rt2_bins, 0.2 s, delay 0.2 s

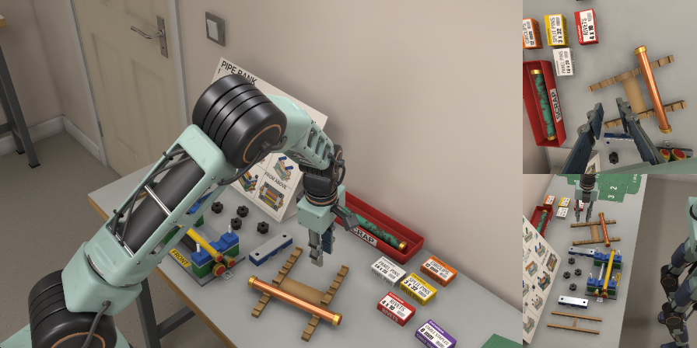R 566 -57 95, 13 -1 -99, -99 -10 -13, 30. Base. Camera -139 -493 974, 59 51 -63, 66 -75 0

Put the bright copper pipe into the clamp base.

0 101 128 122 129 137 138 199 128 128 128
